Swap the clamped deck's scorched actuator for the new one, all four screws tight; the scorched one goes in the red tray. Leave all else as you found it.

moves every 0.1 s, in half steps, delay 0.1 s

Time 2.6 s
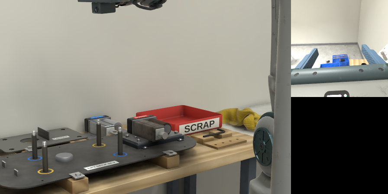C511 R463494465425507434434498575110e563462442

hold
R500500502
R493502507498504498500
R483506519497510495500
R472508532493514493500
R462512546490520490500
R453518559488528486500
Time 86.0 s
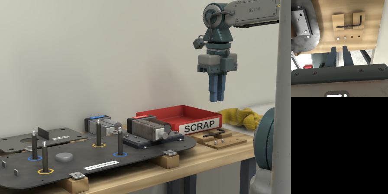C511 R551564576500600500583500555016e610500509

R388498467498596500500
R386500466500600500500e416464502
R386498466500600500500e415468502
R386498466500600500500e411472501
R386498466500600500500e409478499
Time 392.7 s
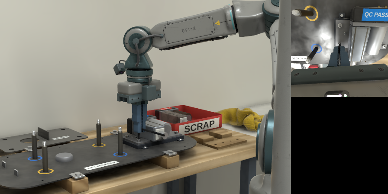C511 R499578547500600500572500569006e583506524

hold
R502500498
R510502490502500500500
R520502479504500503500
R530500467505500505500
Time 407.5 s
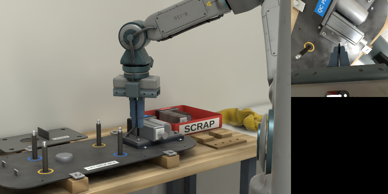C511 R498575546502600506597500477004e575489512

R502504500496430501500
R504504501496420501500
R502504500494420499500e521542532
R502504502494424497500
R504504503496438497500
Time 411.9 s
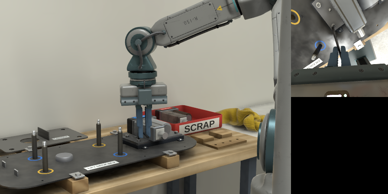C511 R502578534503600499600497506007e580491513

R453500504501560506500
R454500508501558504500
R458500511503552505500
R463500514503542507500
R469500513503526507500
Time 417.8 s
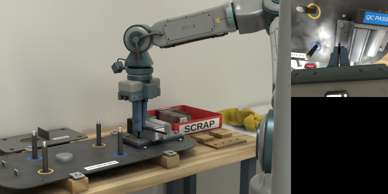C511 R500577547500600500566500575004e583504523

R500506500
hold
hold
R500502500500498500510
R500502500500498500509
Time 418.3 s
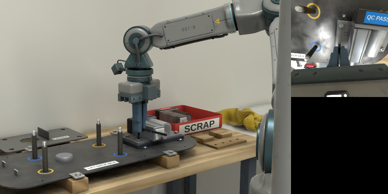C511 R500578547500600500566500575004e583504524

R500502500500500500500
hold
R502498498
R512500490502500500500
R524502476504500503500
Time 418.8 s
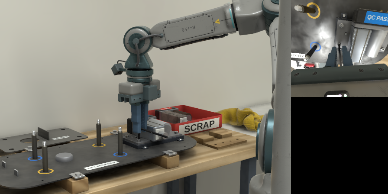C511 R500578547500600500566500575013e583504524

R541502460505500505500
R555504453505500507500
R550504456503500507500e563486466
R536502470501500504500e545494475
R517502485502500502500e522498488
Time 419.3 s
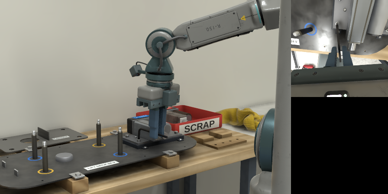C511 R511580537495600504566500575013e596500516

R505500493500502500487
R495498495496512497500
R487496492493524493500
R480496486493538493500
R474496483493546495500
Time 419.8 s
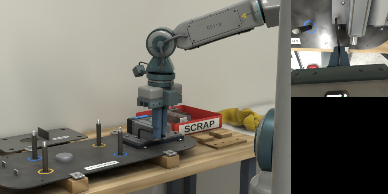C511 R511579534498600502574500567004e596498514

R467498480494550497500
R459502477496552501500
R453500476497554504500e462484496
R451500480497552504500
R452500484499544506500
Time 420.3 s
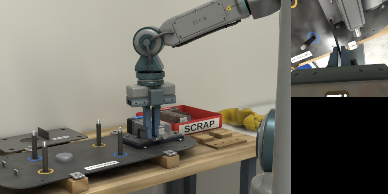C511 R507578531503600500596497529007e586492512

R455500489499536506500
R465500492499522506500
R469500493501510508500
hold
hold
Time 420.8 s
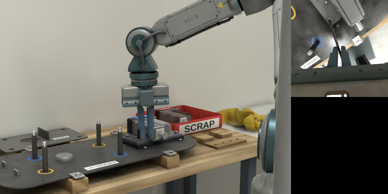C511 R504578530504600500599496510008e581489511

R476500496499494508500
R482500497499482508500
R494502499499470508500
R504502503501462508500
R509502506499464506500
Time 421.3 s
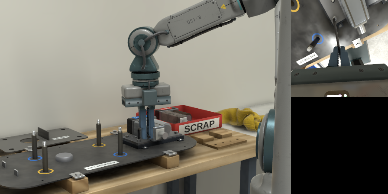C511 R504578530502600500596498528004e583490512

R513502506500474502500
R508502503500486502500
R504502503500496502510
R502500502500500500509
R501500504
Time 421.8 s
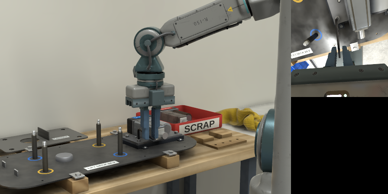C511 R506579531500600500591500542014e588493513

R496500513502500500500
R487500530504498503500e493514515
R475500549506498503500e484518522
R469500562508500503500e478518523
R471500554508500503500e479514519
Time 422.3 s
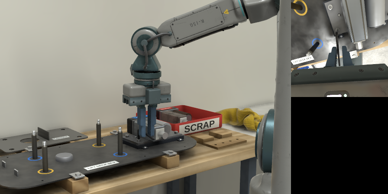C511 R503578539499600503590500543013e586495515

R479500539506500503500e485510514
R490498521e493504507
R499500508502500500500e498502502
R500500500
hold
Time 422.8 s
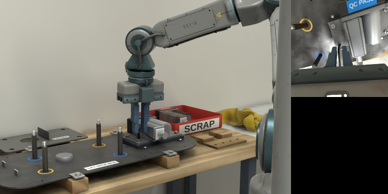C511 R499579546497600506590500543013e582497519

hold
R500500500
R500500500500500500487
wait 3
R500496500
R500492500
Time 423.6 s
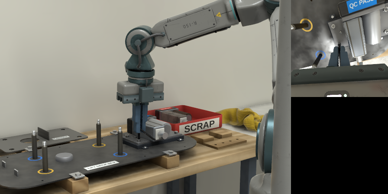C511 R499578546497600506590500543004e582497518

R500486500
R500484500
R500480500500492500500
R500474500500476500500
R501464504500454500500
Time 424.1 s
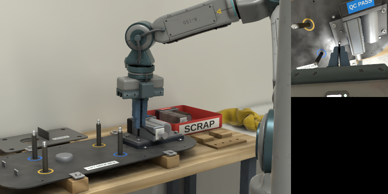C511 R499575546497600506589500545004e583496517

R505454509500430500500
R511454520498412500500e527538523
R519464532498402500500e525550533
R525480545498398498500e519554534
R529490554501398496500e510556534
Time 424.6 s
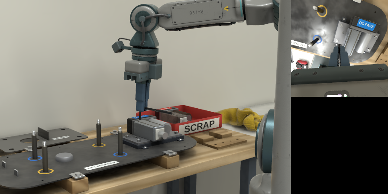C511 R501564550494600503544500590004e588503521

R530498560501398496500
R534502563501398496500
R534502561501398496500
R532504560503398496500
R529512556502396498500e499542520
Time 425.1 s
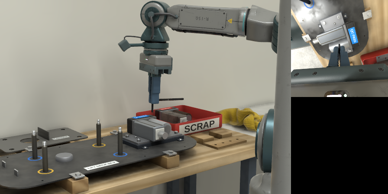C511 R510563566497600498454500589004e590517529

R526522547502396498500e501546518
R520536536502398498500e503546517
R512548524502402500500e506546515
R506550513502418500500e508540512
R503542505502440500500
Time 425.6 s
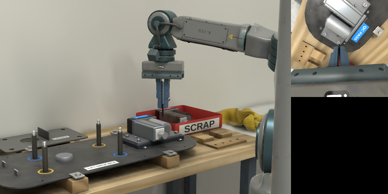C511 R516570577500600499401500516004e590528534

R500526500500464500500
R500512500500484500500
hold
hold
hold
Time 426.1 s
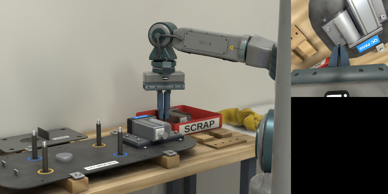C511 R516577578500600500401500486004e591533535

hold
R500500500
R500502502
hold
R500504502
R500504500
R500504500
R500506500
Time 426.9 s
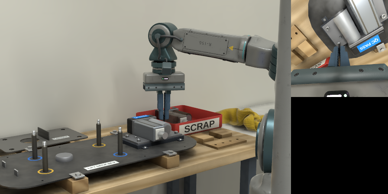C511 R516577578500600500401500486004e591533535

R500508500
hold
hold
R500502502500502500510
R500502502500502500509
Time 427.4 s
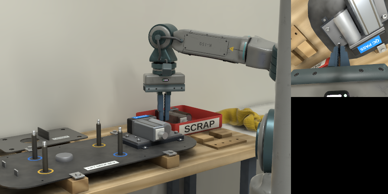C511 R516578578500600500401500486004e592533535

hold
hold
R499500508
R496502524498500500500
R495504544494498499500
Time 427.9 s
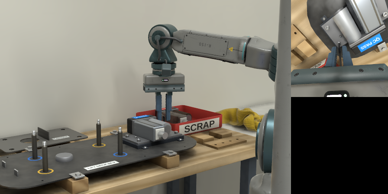C511 R516578580500600500401500487013e591534535

R491506565492500499500
R492506570492500499500
R493506556494500499500
R496504534
R499500516
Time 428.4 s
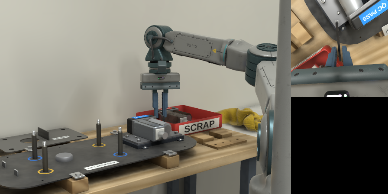C511 R514580594501600493401500487013e577536539

R505498505504508501487
R514496500508522499500
R525494498510536500500e542496493
R531494495510550500500e548496492
R536496492508556499500
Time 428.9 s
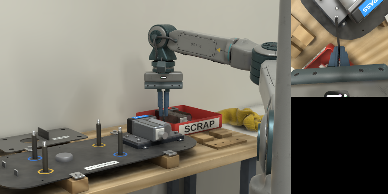C511 R518579595500600498400500506004e580535538

R536498490504558499500
R535500486500558498500
R533500483498558500500
R530500479498558500500
R528500476500560500500
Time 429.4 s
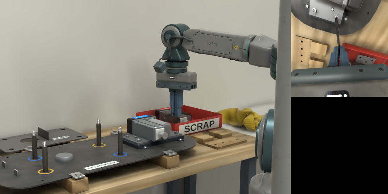C511 R527578592500600501418500557004e592532535

R525500474500560498500e533492485
R523500471498558498500
R519500469498558500500
R516500466498560500500
R512500464498560500500
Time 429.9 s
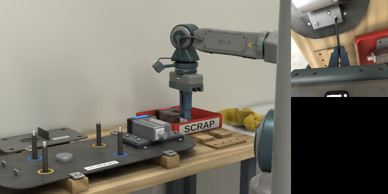C511 R533578585501600501458500591004e600529531

R508500463498560500500e525486484
R504500462500562502500e521486485
R500500462500562502500e517482485
R497500461498560500500e511480486
R492500462498560500500e506478487
